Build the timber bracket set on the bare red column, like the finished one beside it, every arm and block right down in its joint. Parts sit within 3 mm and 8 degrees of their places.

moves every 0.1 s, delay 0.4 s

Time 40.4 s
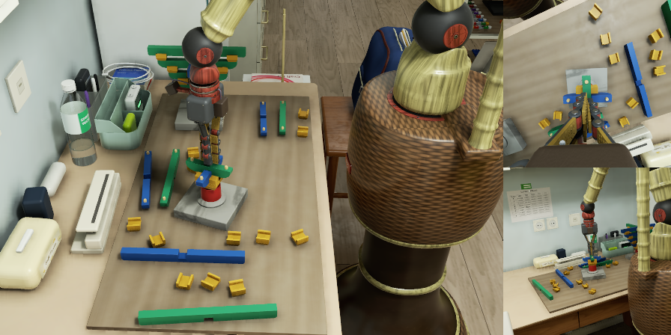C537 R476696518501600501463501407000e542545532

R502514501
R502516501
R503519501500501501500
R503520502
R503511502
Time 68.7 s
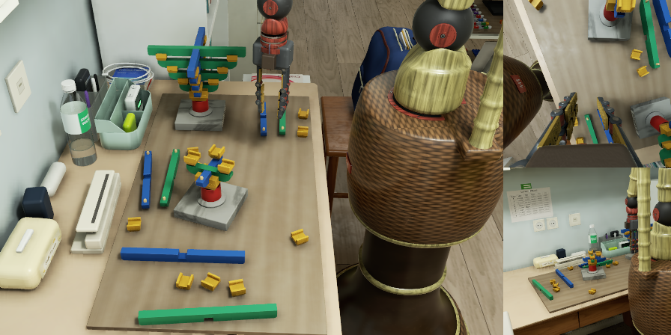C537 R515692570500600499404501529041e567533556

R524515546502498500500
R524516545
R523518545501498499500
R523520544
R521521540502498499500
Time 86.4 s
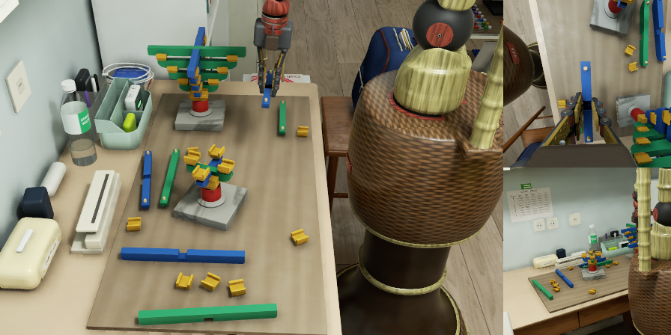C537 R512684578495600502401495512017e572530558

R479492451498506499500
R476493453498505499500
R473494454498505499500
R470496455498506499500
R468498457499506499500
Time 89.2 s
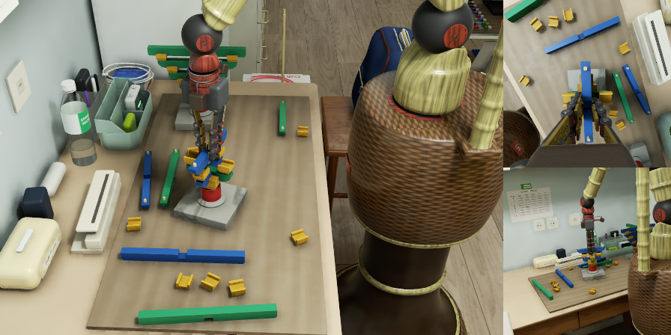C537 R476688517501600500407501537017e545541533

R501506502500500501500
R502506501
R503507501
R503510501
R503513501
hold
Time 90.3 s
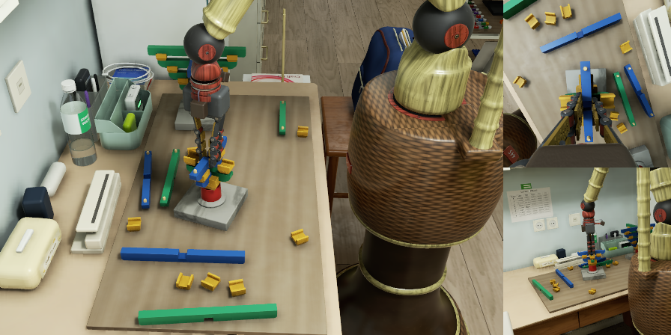C537 R476693517500600500407500537017e543544532

hold
hold
R502503501500500499510
hold
hold
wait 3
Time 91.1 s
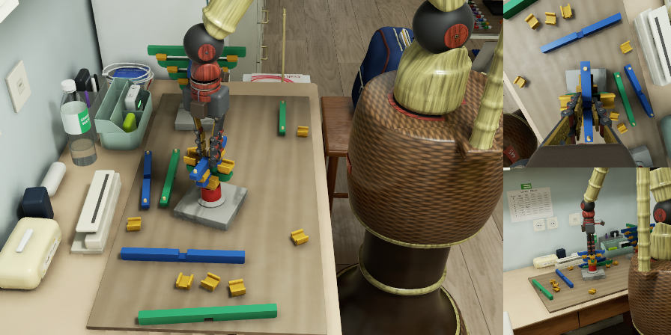C537 R476693517500600500407500537017e543544532

R502498501
hold
R502492501
R501479501
R498474502
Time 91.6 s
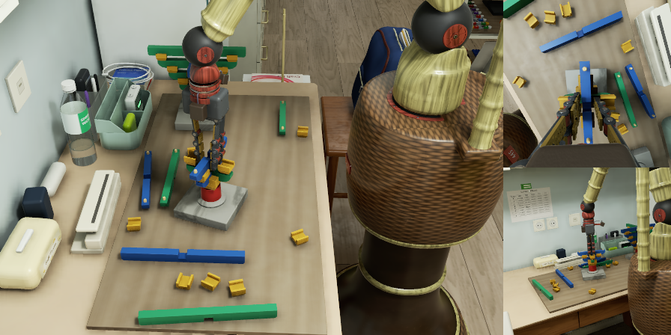C537 R476695517501600500407501537027e542545532

R495483503
R495494503
hold
R500499502
hold
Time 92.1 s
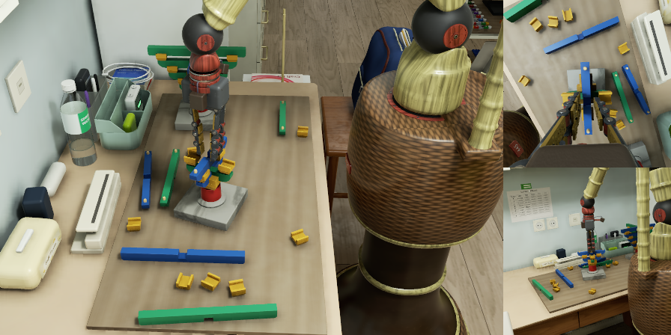C537 R476688517501600500407500537027e546541533

hold
hold
R501499501500500500472
hold
hold
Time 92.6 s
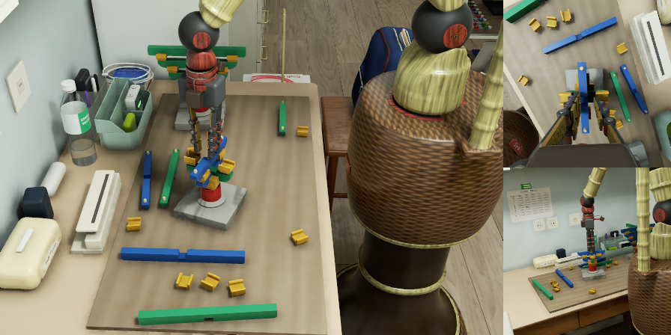C537 R475687518501600500407501537027e545541533

R501498501
hold
hold
hold
hold
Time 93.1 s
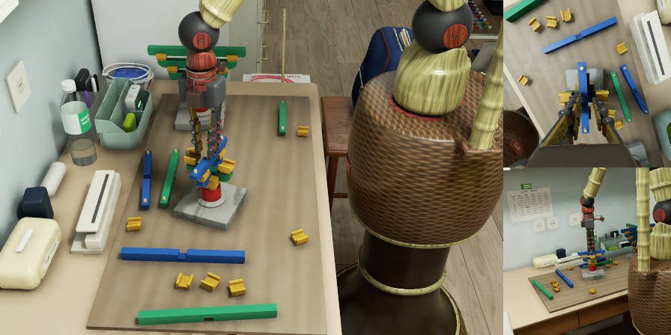C537 R475687518501600500407501537020e545541533

hold
R501502501
R502505501
R502507501
R502506501
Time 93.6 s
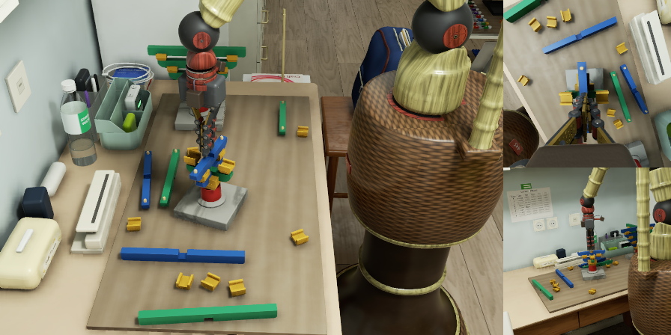C537 R475687518501600500407501537000e545541533

R502506502
R503509502
R503512502
R504514502
R504515502
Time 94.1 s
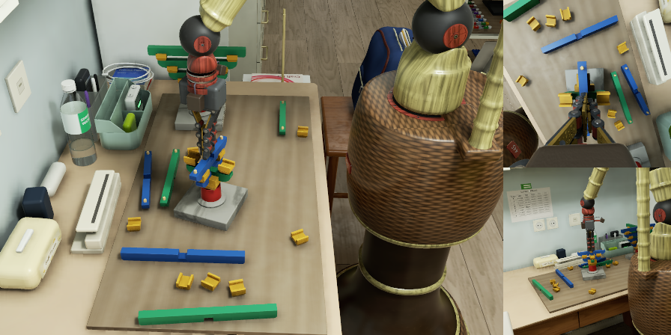C537 R475689518500600500407500537000e544542533

hold
hold
R503510502
R503504501
R502496501
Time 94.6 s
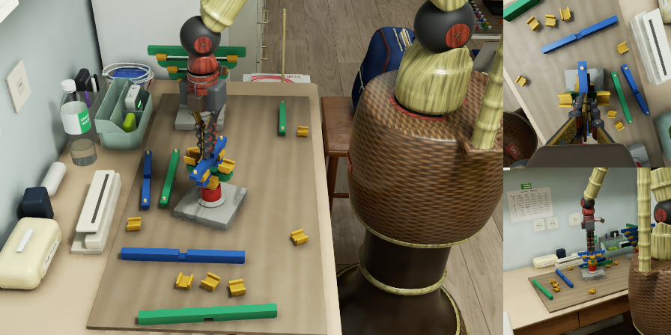C537 R475690518500600500407500537000e543543533

R502489501
R501486501
R502488501
R503494502
hold
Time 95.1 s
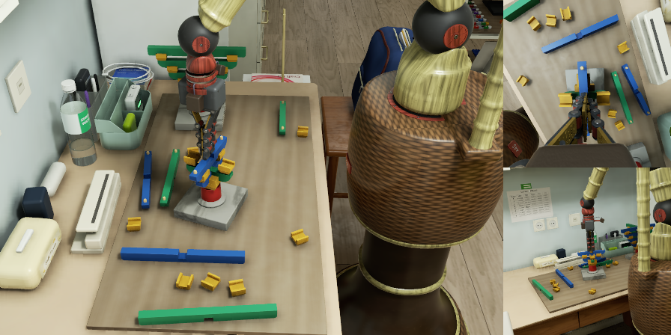C537 R475689518501600500407501537000e543543533

hold
hold
R506490510500499500529
R512483521500498500500
R518483535500497501500
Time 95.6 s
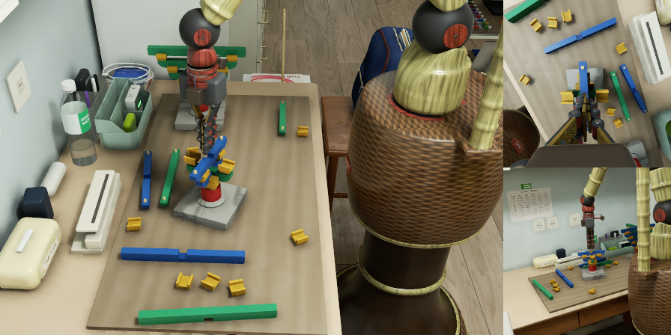C537 R475686518501600500407501537000e546540533

R523491544500496500500
R525498548500495500500
R525502549500495500500
R525504549501495500500
R525506548501495499500
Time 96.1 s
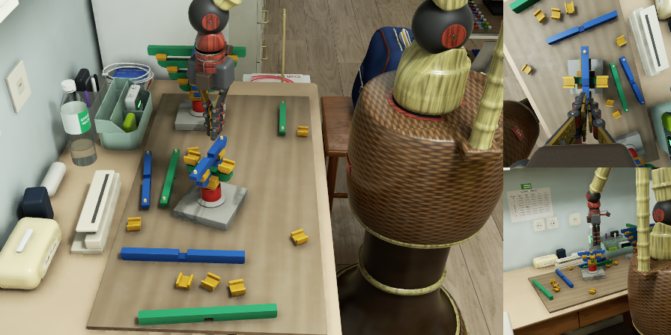C537 R480681528500600500406500534004e552536538

R525507548501495500500
R525509548501495500500
R525510548501496500500
R525512548501496499500
R525513548501495499500
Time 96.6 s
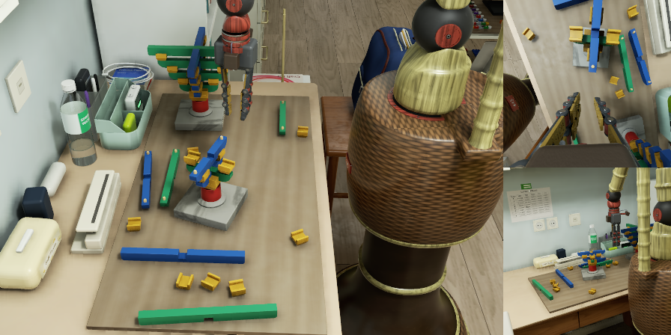C537 R493683553500600499403501525029e559533548

R524515547501495500500
R524517546501496500500
R524518545501496499500
R524520545502496500500
R523522544502495500500
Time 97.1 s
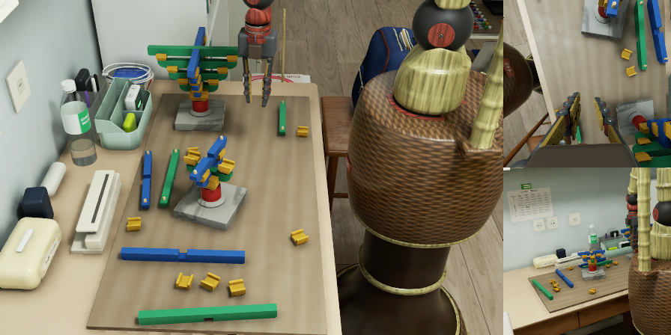C537 R505688576500600499402501518029e562534559

R522526542501496500500
R520529539501496500500
R517531530501497499500
R512529521502498499500
R507524511
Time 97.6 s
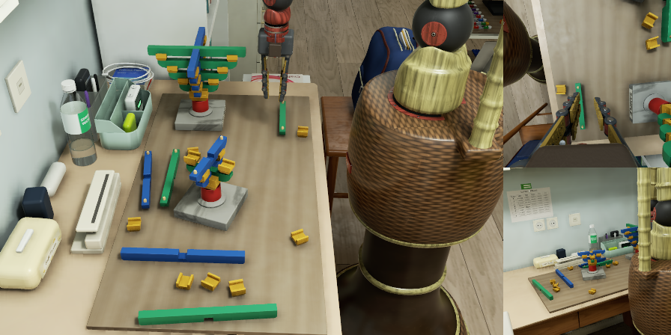C537 R518700602500600498400500509029e561539573

R503518503501499500500
R500511500
R501506499
hold
hold
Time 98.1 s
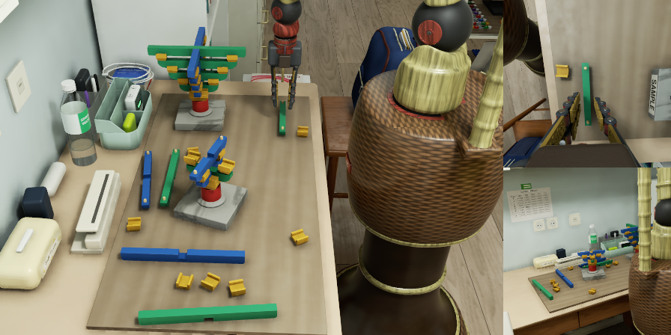C537 R524715614501600499400501505029e556549587

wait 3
R500499498
hold
R501499498
hold
hold
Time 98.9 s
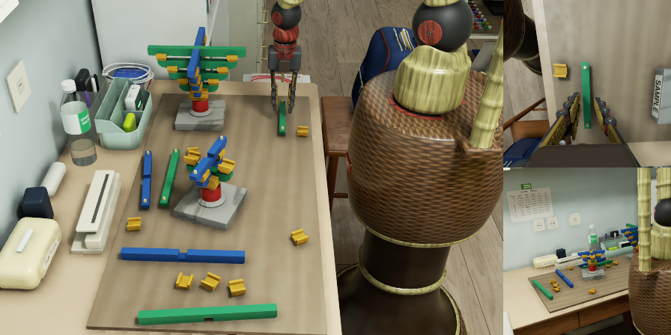C537 R524718614501600499400501505029e555552589

R502506500
R502513499
R502514499
R501510500
R501506500
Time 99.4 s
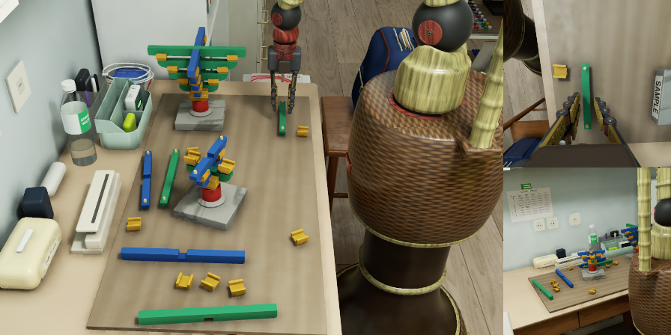C537 R524718613501600499400501505029e554552588

R502504499
R501501499
hold
hold
hold
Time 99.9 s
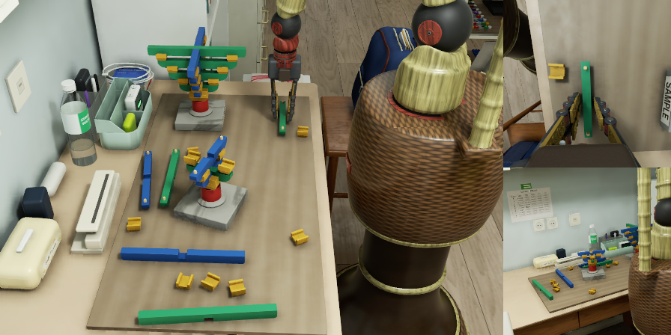C537 R524725613501600499400501505029e552557591

R501498499500501500471
hold
hold
hold
hold
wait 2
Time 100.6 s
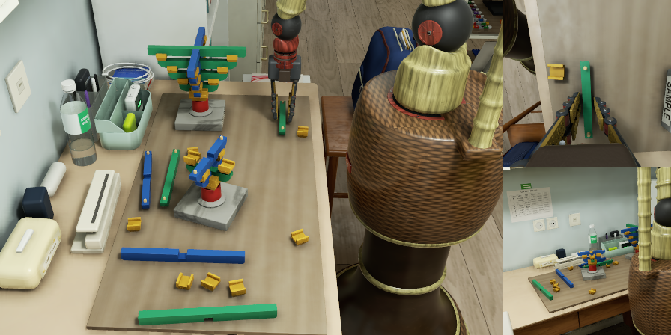C537 R524725613501600499400501506029e551557591

hold
hold
hold
R501495499
R501487499
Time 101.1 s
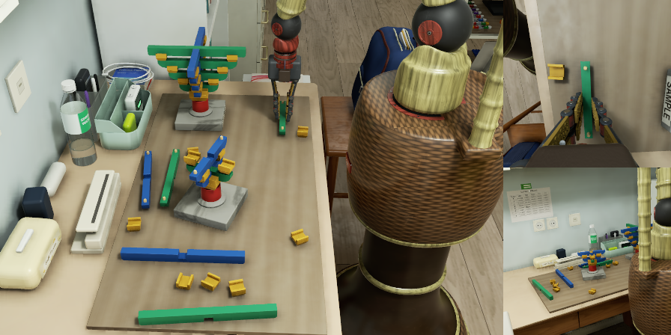C537 R524725613501600499400501506018e551557591

R498478494500497501500
R494472485500494500500
R488468475500491500500
R483466465500488500500
R480467459500485500500
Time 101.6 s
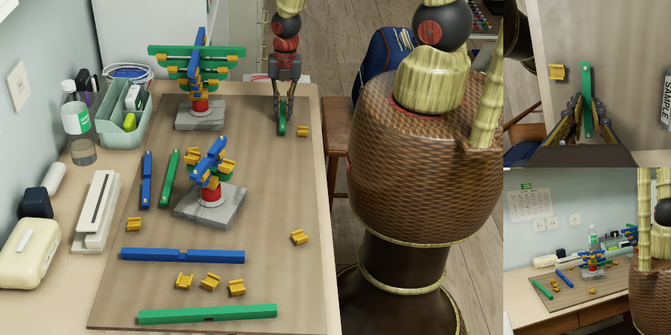C537 R524723613501600499400501506017e552556591

R479468456500484500500
R479470454499483500500
R478472454498483500500
R477473453498483500500
R477474453499483500500
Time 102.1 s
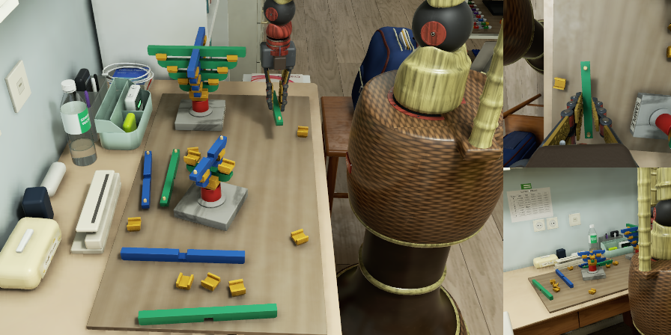C537 R518709602500600500400500491017e556544576

R477475453499483500500
R477476452499482500500
R476477452499482500500
R477478452498482500500
R477479452498482500500
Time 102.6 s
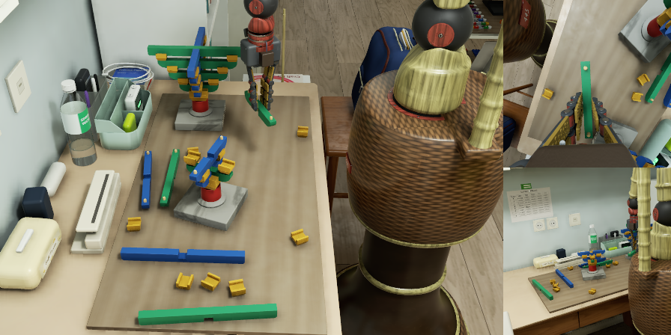C537 R505693576501600501409501458017e559536559

R476479452499482500500
R476481451499482500500
R475483451498482500500
R477486453498483500500
R478489457499484501500
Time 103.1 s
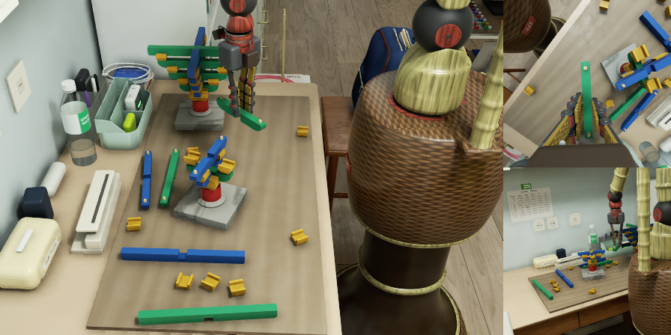C537 R493682551501600501427502431017e560532548

R482496464499486501500
R486504471499488500500
R491511482499492500500
R496515492
R500514500
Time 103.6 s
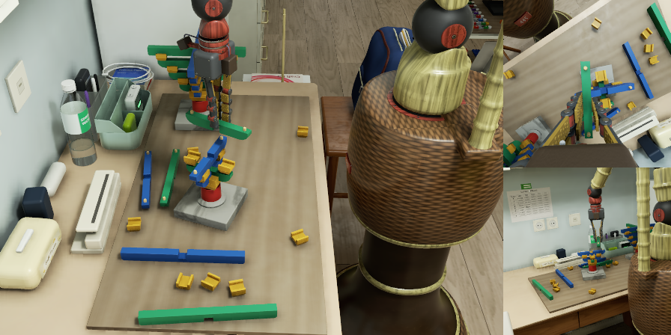C537 R481674526501600501452502412017e556533538

R501511502
R501506501
R501504500
R501502501
hold
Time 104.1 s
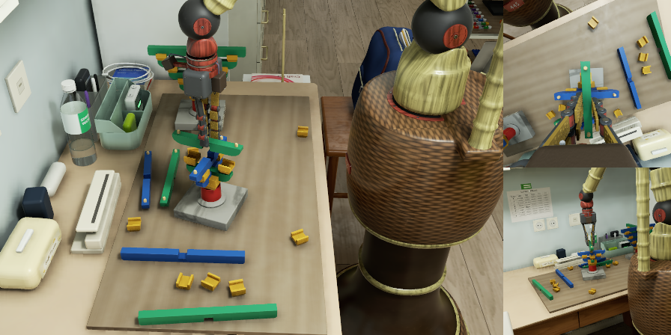C537 R476680517502600501463501407017e549538534

hold
R501498501
hold
hold
hold
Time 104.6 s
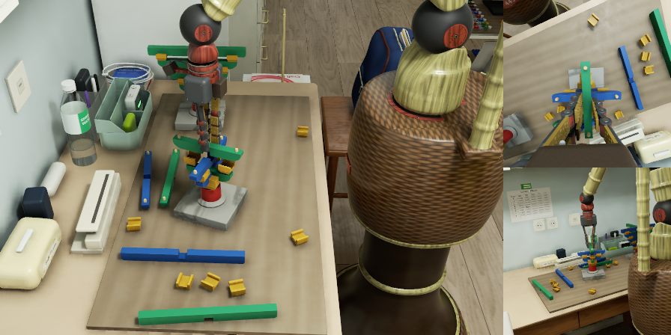C537 R476683517501600500463501407017e548539533

R501498502
R501498503
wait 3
R502501500
R503503500
R503503501
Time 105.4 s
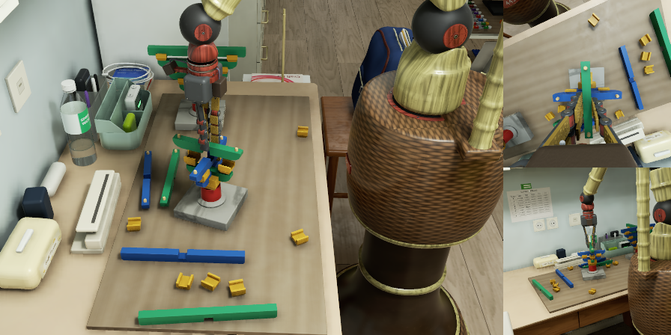C537 R476683518501600500463501407017e548539534

hold
hold
hold
hold
R501499501
R501503501
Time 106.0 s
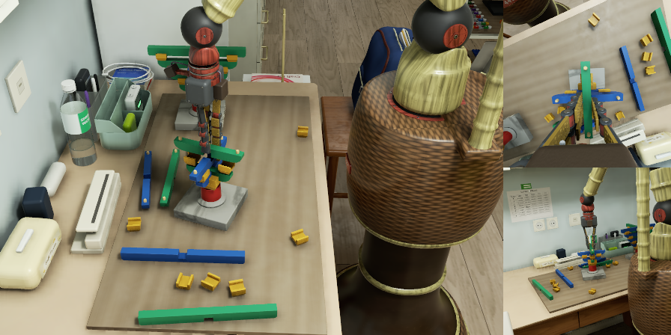C537 R477685518501600500463501407017e547539533

R501506501
R501508501
R502509501
R502512501
R502512501
R502506501
R502499501
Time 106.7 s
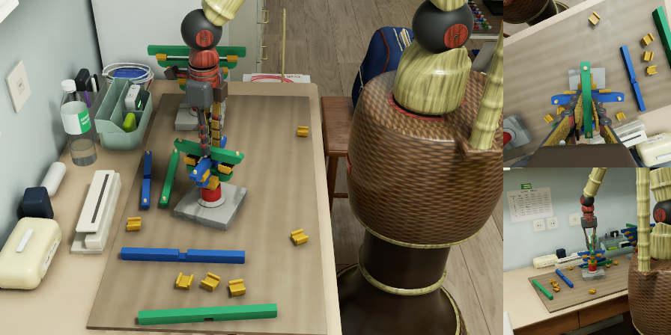C537 R476686518501600501463501407017e546540533

hold
R501498502
hold
hold
R501498501500500500510
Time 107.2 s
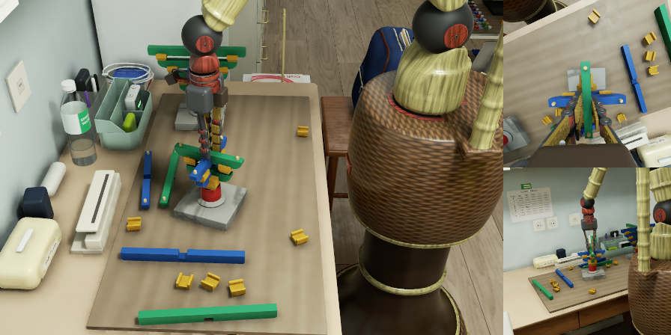C537 R476689517501600500463501407017e545542533

hold
hold
hold
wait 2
R501498501
R501493501
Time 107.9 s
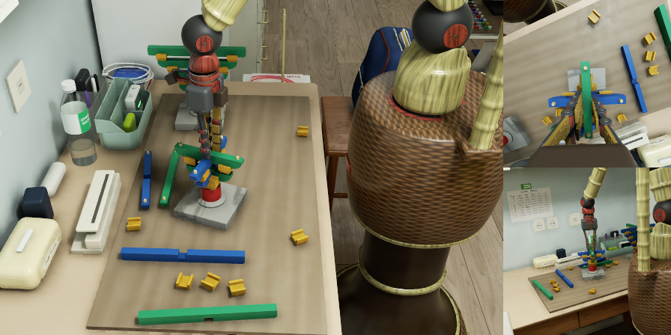C537 R477689517501600500463501407017e545542533

R501489501
R501489501
R501493501
hold
hold
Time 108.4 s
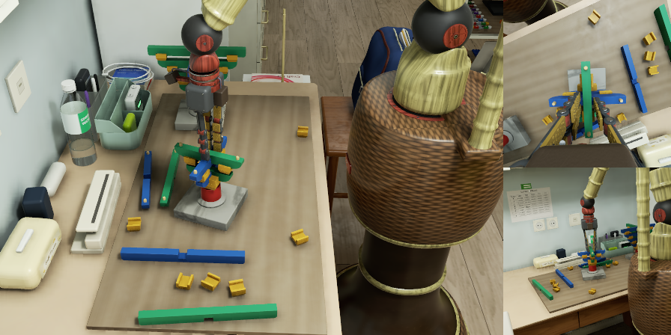C537 R477688518501600500463501407027e545541533

hold
R501498501
R501498501500500500473
hold
hold
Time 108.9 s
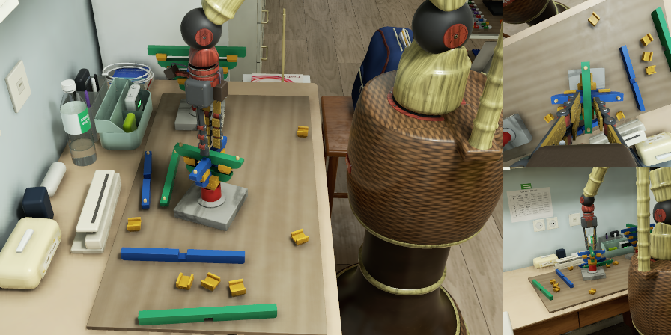C537 R476685517501600500463501407027e547540533

hold
hold
hold
hold
hold
hold
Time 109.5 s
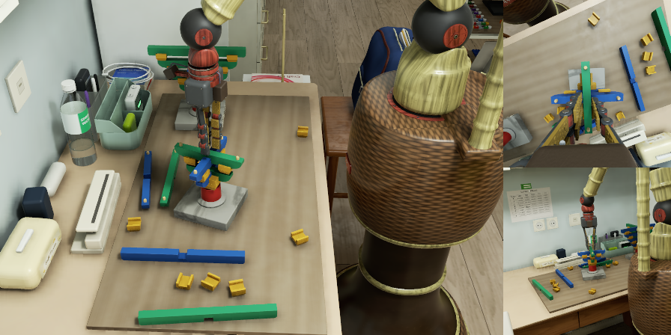C537 R476685517501600500463501407016e547540533

R501502501
R501505501499499500500
R502507501
R502505501
R502506501
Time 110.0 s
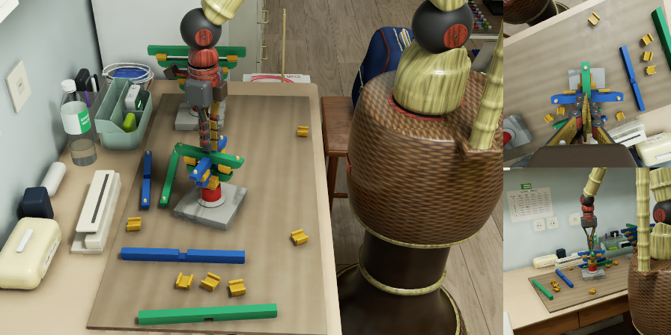C537 R476685517501600500463501407000e547540533

R502509501
R502511501
R503511502
R503513502
R504515502
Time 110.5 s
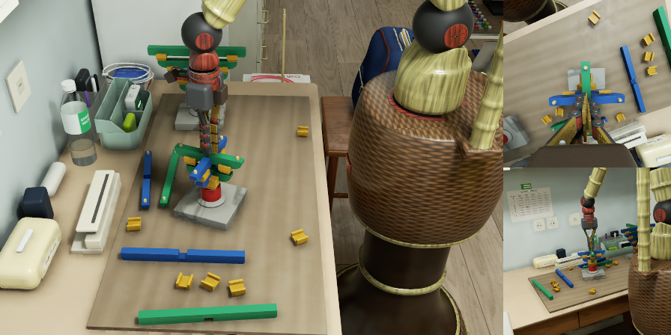C537 R476688517501600499463500407000e545541533

hold
hold
R504514502
hold
hold
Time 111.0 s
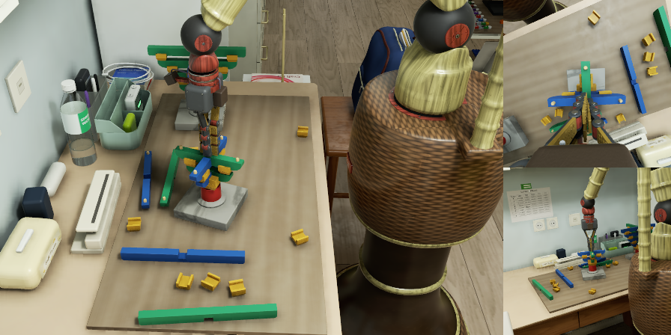C537 R476689517502600499464500407000e544542533

R505515502
R505517502
R505518502
R505518502501500500500
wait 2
R504511502
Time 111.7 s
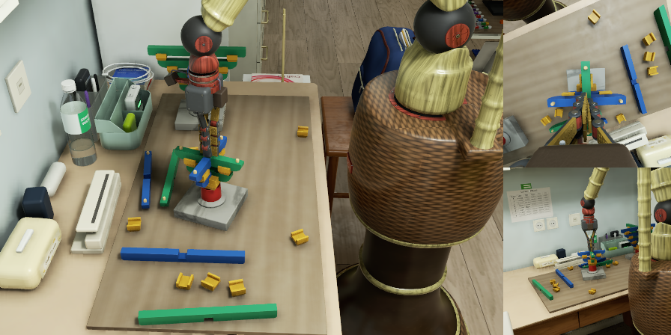C537 R476690517501600499463500407000e543543533

R503505502
R502496502
R502489502
R502486502
R503488501
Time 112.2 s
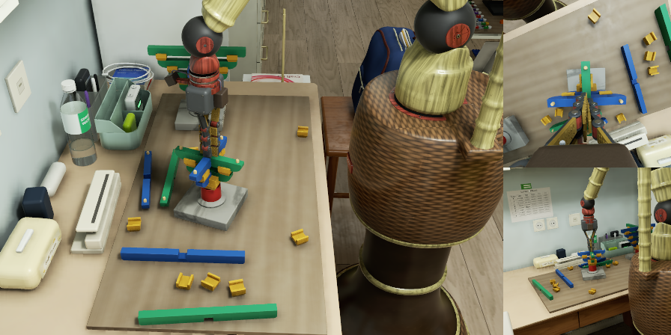C537 R476690517501600500463500407000e544543533

hold
hold
hold
hold
R497490512500502500540
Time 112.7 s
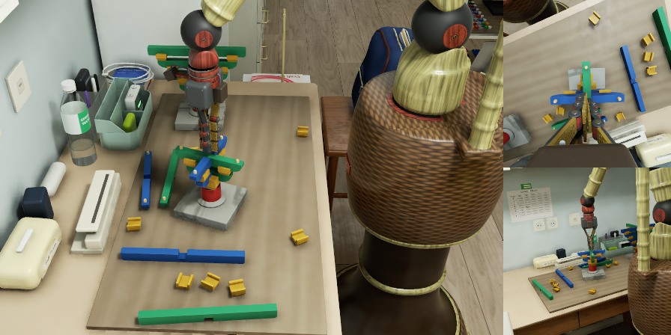C537 R476686518501600500463500407000e546540533

R494483524500504500540
R488485537499506500540
R485496546500507500540
R482508550500507500540
R483518548501507500540
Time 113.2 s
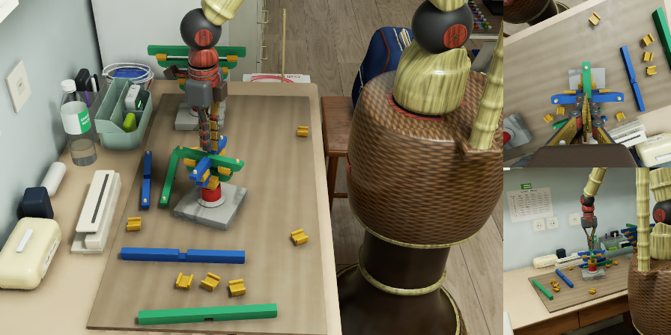C537 R476685519502600500463501407000e547540534

R486528542501507500500
R489536535501506501500
R492544526500504501500
R495547518500502501500
R498545510501501501500
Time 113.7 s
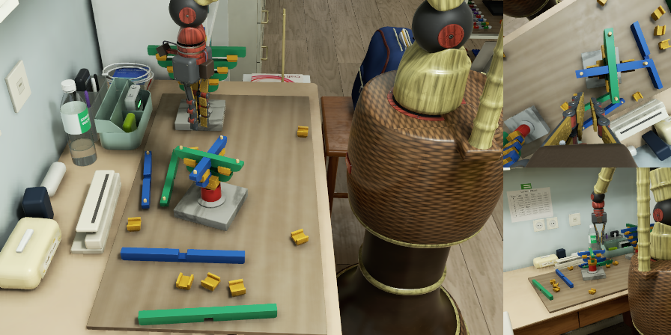C537 R468685541502600499452500412017e542542544

R499539503501501501500
R501529500
R502519499
R501510500
R501505500
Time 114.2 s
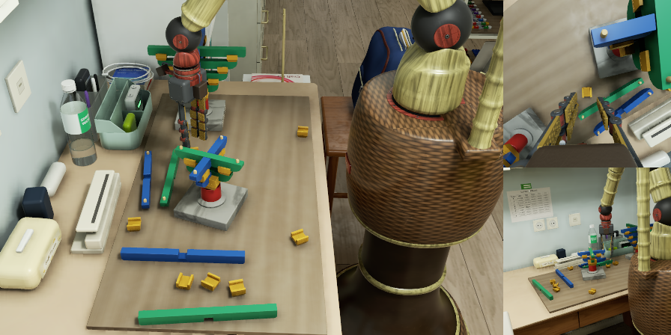C537 R463708554502600499446500416041e528556551

R501502500
hold
hold
hold
R501505500
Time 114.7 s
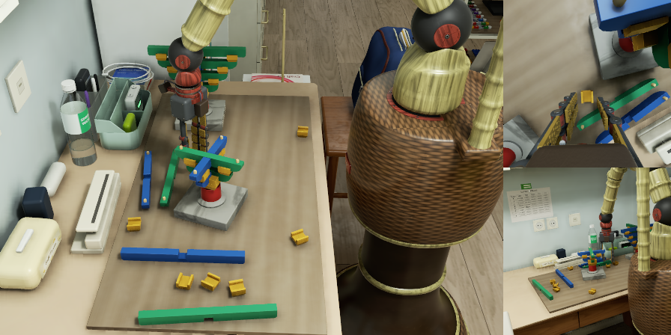C537 R463718554501600499445500416041e523563551

R501513500
R501519500
R501518500
R502513500
R501506500
hold
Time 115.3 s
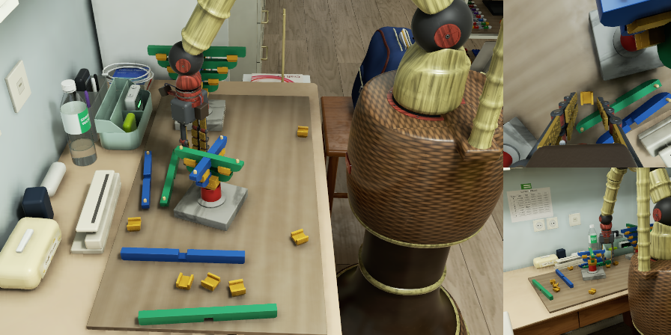C537 R463721554501600499445500416041e522565551

hold
hold
R501499501500500501460
hold
R501498500
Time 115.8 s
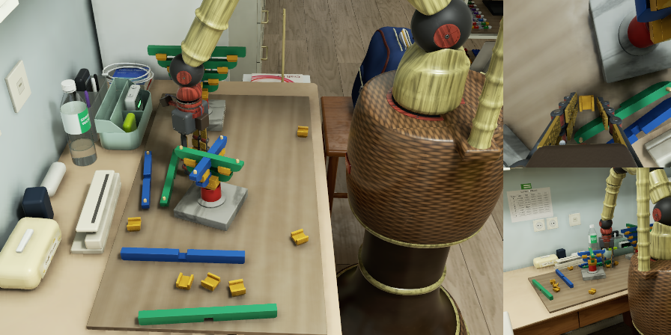C537 R463727554501600499445500416041e519569551

hold
hold
hold
hold
hold
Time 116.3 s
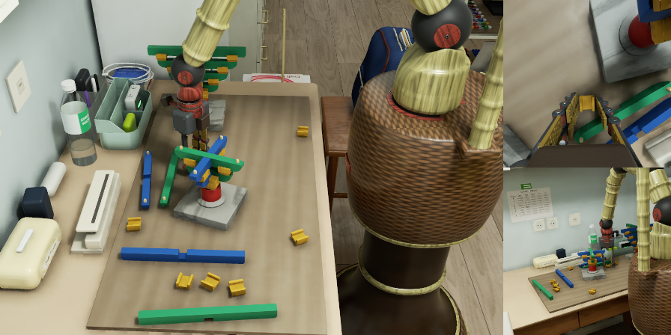C537 R463727554500600499445500416035e520569551

R501494501
R501487501
R501476500
R502466500500500499500
R503456498
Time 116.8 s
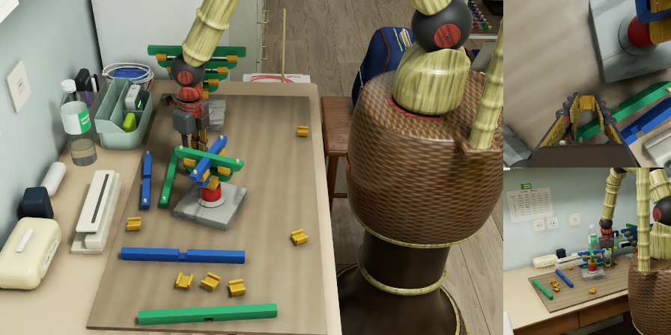C537 R463727553500600499445500416029e520569551

R505449495500499499500
R508445490
R512444485500498500500
R516448479500497499500
R520453473500496499500
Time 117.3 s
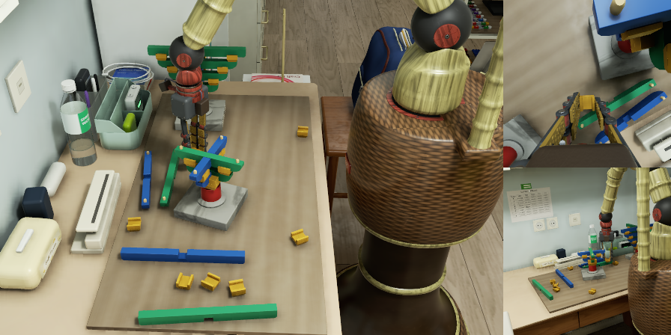C537 R463714553501600499445500416029e526560551

R523459468500496499500
R527465463499495499500
R530472459499495499500
R532479456499494499500
R532487457499494499500
